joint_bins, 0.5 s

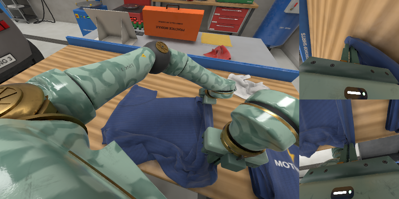R joints 105 15 -97 121 -117 100 49, 332 -15 965, -2 -1 -100, 42 -91 0, 5. L joints 96 9 -119 63 -141 79 -7, 669 148 853, 49 34 -80, -65 -47 -59, 4. Torso joints 300. Base. Head 43 49. Camera 139 53 1332, 48 45 -75, 68 -73 0

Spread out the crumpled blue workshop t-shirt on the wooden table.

122 142 117 126 121 120 116 0 128 136 138 138 120 110 143 5 128 128 128 128 128 128
